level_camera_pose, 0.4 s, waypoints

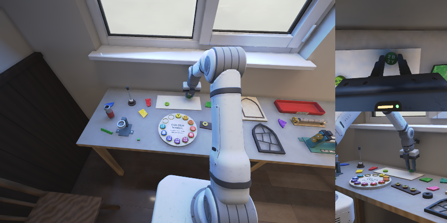R 154 644 700, 0 98 22, 100 0 0, 31. Camera 1442, 0 76 65, 100 0 0
R538661425500598522600500500031

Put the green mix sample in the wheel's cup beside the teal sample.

R528652412499598521600500504028
